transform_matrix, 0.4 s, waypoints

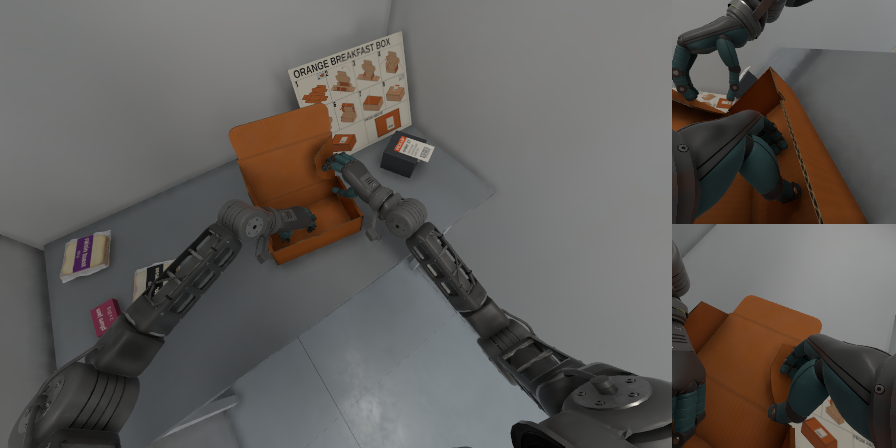R 609 -190 939, 72 36 -59, 59 13 80, 50, tips 15 14 124, 21 79 125, 3 80 126, -13 81 122. L 558 -61 818, 16 1 -99, -11 99 -1, 53, tips 15 -11 124, 21 -79 125, 4 -79 125, -12 -80 122. Base. Camera 221 -28 1435, 45 -20 -87, -41 -91 0
right matrix: -0.366 0.587 0.723 0.609 0.923 0.127 0.364 -0.190 0.122 0.800 -0.588 0.939; gripper: 0.050; thumb: 0.015 0.014 0.124; index: 0.021 0.079 0.125; middle: 0.003 0.080 0.126; ring: -0.013 0.081 0.122
left matrix: -0.980 -0.114 0.164 0.558 -0.114 0.993 0.006 -0.061 -0.164 -0.013 -0.986 0.818; gripper: 0.053; thumb: 0.015 -0.011 0.124; index: 0.021 -0.079 0.125; middle: 0.004 -0.079 0.125; ring: -0.012 -0.080 0.122
base: 0.000 0.000 0.000

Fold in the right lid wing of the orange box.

right matrix: -0.457 0.675 0.579 0.584 0.864 0.183 0.469 -0.222 0.211 0.714 -0.667 0.944; index: 0.022 0.079 0.125; middle: 0.004 0.079 0.126
left matrix: -0.982 -0.108 0.152 0.553 -0.103 0.994 0.037 -0.056 -0.155 0.020 -0.988 0.804; gripper: 0.052; thumb: 0.015 -0.012 0.124; index: 0.023 -0.078 0.126; ring: -0.012 -0.080 0.121
